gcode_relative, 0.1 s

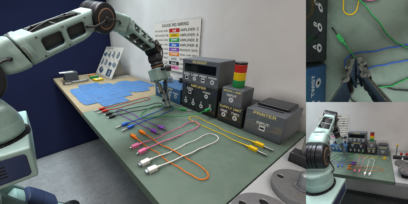R 678 118 34, 7 -33 -94, -97 -23 1, 1. Base. Camera 131 -537 355, 54 77 -35, 81 -58 -3

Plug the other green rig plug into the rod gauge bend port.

G91 G1 X-1.6 Y0.8 Z-0.4 A0.0 B0.0 C0.0 S0.0
